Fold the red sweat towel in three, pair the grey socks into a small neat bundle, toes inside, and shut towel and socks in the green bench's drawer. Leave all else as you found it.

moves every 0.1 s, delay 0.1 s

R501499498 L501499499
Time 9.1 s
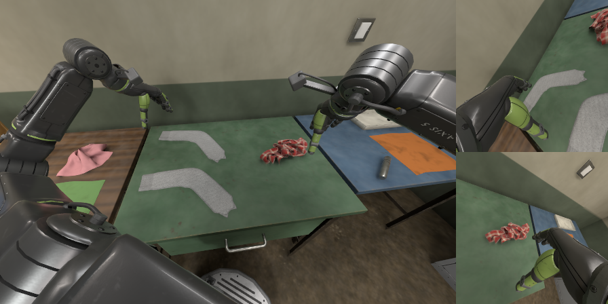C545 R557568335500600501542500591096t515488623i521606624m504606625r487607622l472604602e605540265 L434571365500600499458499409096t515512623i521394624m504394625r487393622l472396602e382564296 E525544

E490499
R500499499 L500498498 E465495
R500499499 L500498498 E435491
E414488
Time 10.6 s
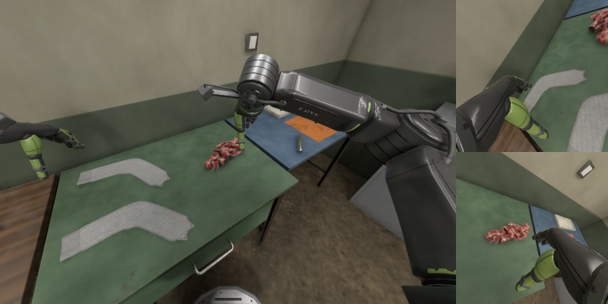C541 R506569350500600500499500600096t515488623i521606624m504606625r487607622l472604602e579542307 L382573324500600499501499400096t515512623i521394624m504394625r487393622l472396602e365566240 E500541

R501481499e499483500 L501480499e500482500
R501474499e499477500 L501473499e499474499
R501476499e499478500 L501476499e499475499
R501479499e499481500 L501479499e500480499
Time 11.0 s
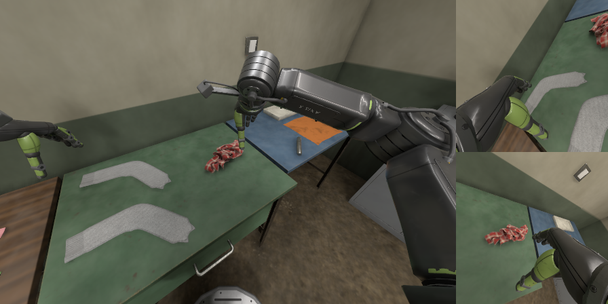C541 R506567350500600500499500600096t515488623i521606624m504606625r487607622l472604602e579541307 L382571324500600499501499400096t515512623i521394624m504394625r487393622l472396602e364563240 E500541

R501482499e499483501 L501482499e500484500
R501481499e500482501 L501481499e500483500
R501481499e500480500 L502481499e501484501
R502486498e501484500 L502486499e501490502
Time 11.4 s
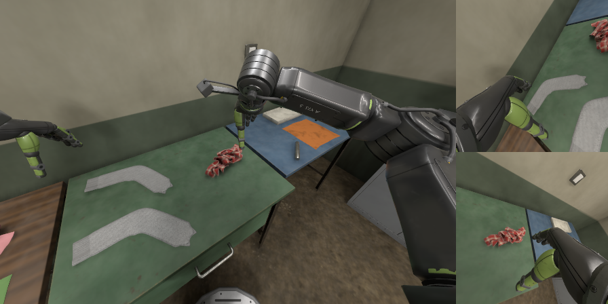C541 R506567350500600500499500600096t515488623i521606624m504606625r487607622l472604602e579541307 L382571324500600499501499400096t515512623i521394624m504394625r487393622l472396602e364563239 E500541

hold
hold
hold
hold
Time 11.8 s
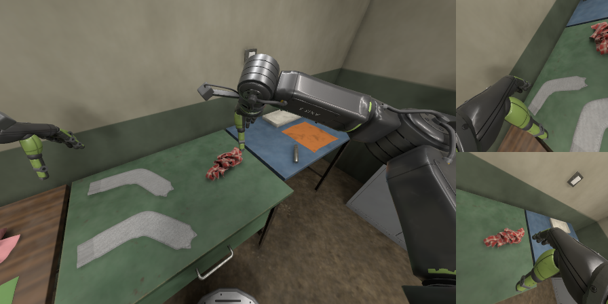C541 R506569350500600500499500600096t515488623i521606624m504606625r487607622l472604602e579541307 L382573324500600499501499400096t515512623i521394624m504394625r487393622l472396602e365566240 E500541

R501498499
B500498502
B502492509
B504481520
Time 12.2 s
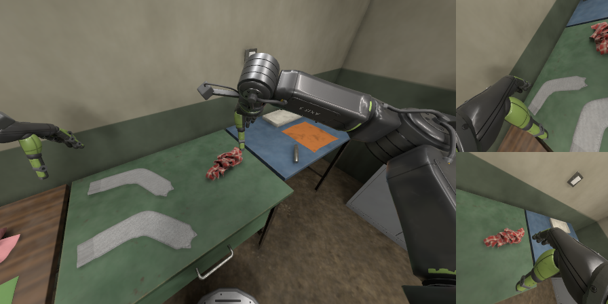C541 R506569350500600500499500600096t515488623i521606624m504606625r487607622l472604602e579541307 L382573324500600499501499400096t515512623i521394624m504394625r487393622l472396602e365565240 E500541

B506469532
B508459543
B511450552
B513443560
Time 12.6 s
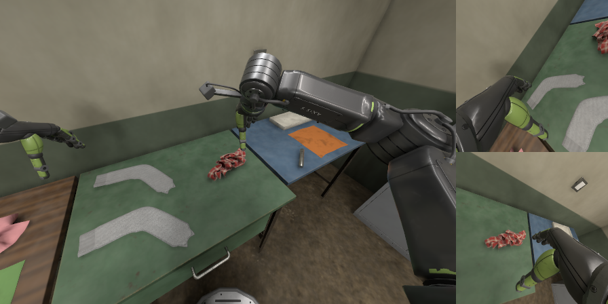C541 R507569350500600500499500600096t515488623i521606624m504606625r487607622l472604602e582542307 L384573324500600499501499400096t515512623i521394624m504394625r487393622l472396602e366564240 E500541

B515438566
B516436568
B516435569
B516436569
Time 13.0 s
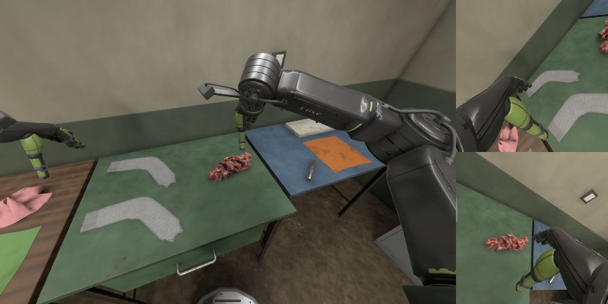C541 R506568350500600500499500600096t515488623i521606624m504606625r487607622l472604602e579541308 L383572324500600500501500400096t515512623i521394624m504394625r487393622l472396602e364565240 E500541

L501498499 B514440565
B513445559
B511452551
B509460542
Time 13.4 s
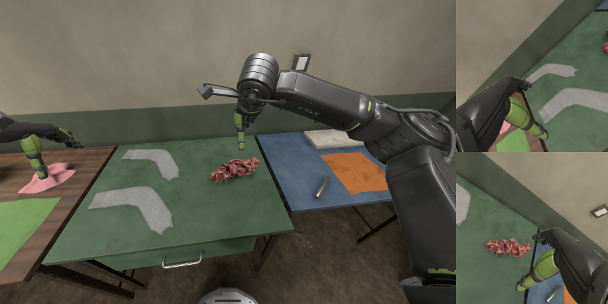C541 R505569350500600500499500600096t515488623i521606624m504606625r487607622l472604602e578541307 L382572324500600499501499400096t515512623i521394624m504394625r487393622l472396602e363565240 E500541

B506470532
B504481520
B501492508
hold
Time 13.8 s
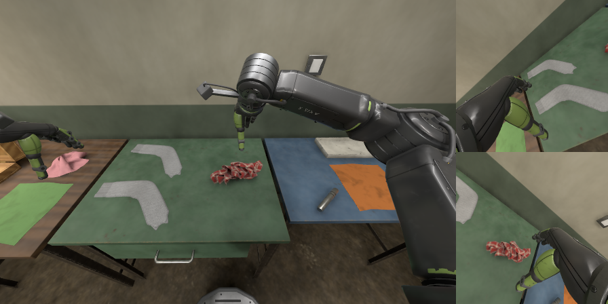C541 R505569350500600500499500600096t515488623i521606624m504606625r487607622l472604602e577541307 L382572324500600499501499400096t515512623i521394624m504394625r487393622l472396602e363565240 E500541

hold
hold
hold
hold
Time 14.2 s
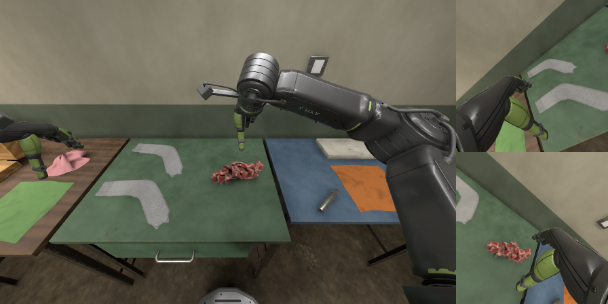C541 R506568350500600500499500600096t515488623i521606624m504606625r487607622l472604602e579541307 L382573324500600499501499400096t515512623i521394624m504394625r487393622l472396602e365565240 E500541

hold
hold
hold
hold
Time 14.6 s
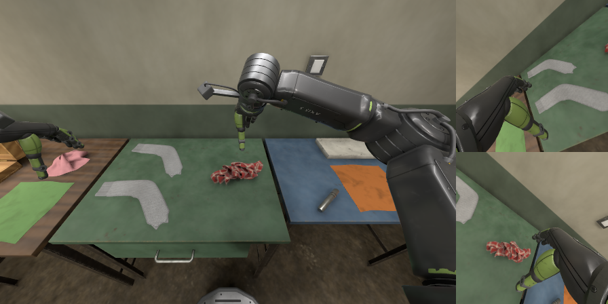C541 R506569350500600500499500600096t515488623i521606624m504606625r487607622l472604602e579541307 L382572324500600499501499400096t515512623i521394624m504394625r487393622l472396602e364565240 E500541

Lr500502500
R502499499 Li501500500m501500500r500520501l501508504
Li502500500m502500500r501551487l503537506
Li502500500r502562457l507561486
